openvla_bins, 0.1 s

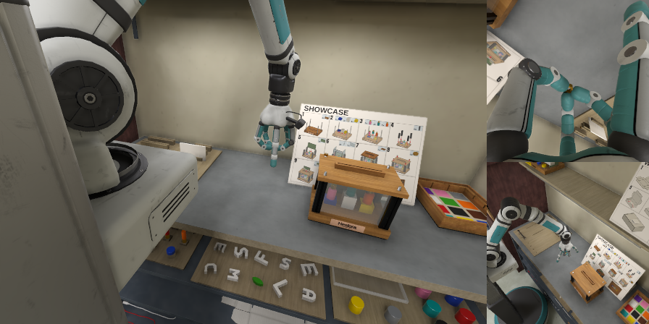R 95 -40 732, -6 88 46, -91 -24 33, 8, tips 0 -12 132, 96 -31 142, 8 10 131, -7 9 132, -90 -29 144. Base. Camera 486, 6 -89 -46

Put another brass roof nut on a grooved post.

147 131 119 127 129 129 0 128 128 128 128 128 128 128 128 128 128 128 128 128 128 128 128 128 128
